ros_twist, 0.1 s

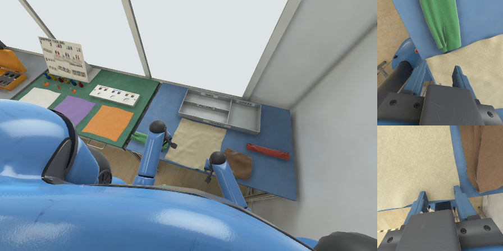R 333 -50 14, 0 0 -100, 0 -100 0, 53. L 370 253 95, 1 0 -100, 87 -49 1, 54. Base. Camera 94 20 898, 49 15 -86, 29 -96 0

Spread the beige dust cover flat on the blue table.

right_twist: {linear: {x: 0.000, y: 0.000, z: 0.000}, angular: {x: 0.00, y: 0.00, z: 0.00}}
right_gripper: {position: 0.054}
left_twist: {linear: {x: 0.000, y: 0.000, z: 0.000}, angular: {x: 0.00, y: 0.00, z: 0.00}}
left_gripper: {position: 0.054}
cmd_vel: {linear: {x: 0.000, y: 0.000}, angular: {z: 0.00}}
